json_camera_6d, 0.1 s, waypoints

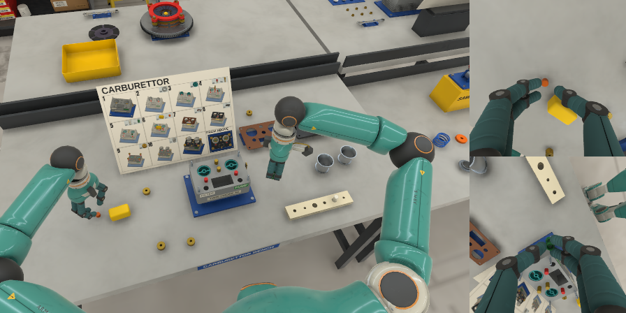R 114 41 929, -6 62 78, -21 76 -62, 4, tips 0 -10 146, 12 12 147, -12 11 147. L -422 151 962, -6 60 80, 51 -67 55, 19, tips 0 19 145, 12 -17 146, -12 -18 146. Base. Camera 932, 6 -60 -80
{"right": {"position": [0.114, 0.041, 0.929], "rotation": [0.977, 0.200, -0.079, -0.205, 0.759, -0.617], "gripper": 0.004, "thumb": [0.000, -0.010, 0.146], "index": [0.012, 0.012, 0.147], "middle": [-0.012, 0.011, 0.147]}, "left": {"position": [-0.422, 0.151, 0.962], "rotation": [-0.859, -0.438, 0.264, 0.508, -0.666, 0.546], "gripper": 0.019, "thumb": [0.000, 0.019, 0.145], "index": [0.012, -0.017, 0.146], "middle": [-0.012, -0.018, 0.146]}, "base": [0.000, 0.000, 0.000]}

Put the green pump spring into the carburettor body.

{"right": {"position": [0.058, 0.033, 0.930], "rotation": [0.932, 0.320, -0.170, -0.355, 0.713, -0.604], "gripper": 0.000, "thumb": [0.000, -0.005, 0.144], "index": [0.012, 0.009, 0.145], "middle": [-0.012, 0.008, 0.145]}, "left": {"position": [-0.422, 0.154, 0.965], "rotation": [-0.859, -0.436, 0.268, 0.508, -0.663, 0.550], "gripper": 0.019, "thumb": [0.000, 0.019, 0.145], "index": [0.012, -0.017, 0.147], "middle": [-0.012, -0.018, 0.146]}, "base": [0.000, -0.001, 0.000]}
